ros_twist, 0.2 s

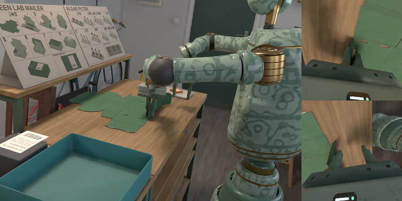R 399 -127 905, 0 0 -100, -100 -3 0, 58. L 481 71 864, -1 1 -100, 100 4 -1, 9. Base. Camera 128 1212 1321, 28 -90 -32, -94 -33 11

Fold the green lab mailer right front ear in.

right_twist: {linear: {x: 0.029, y: -0.021, z: -0.138}, angular: {x: 0.00, y: 0.00, z: 0.00}}
right_gripper: {position: 0.058}
left_twist: {linear: {x: 0.000, y: 0.000, z: 0.000}, angular: {x: 0.00, y: 0.00, z: 0.00}}
left_gripper: {position: 0.007}
cmd_vel: {linear: {x: 0.000, y: 0.000}, angular: {z: 0.00}}
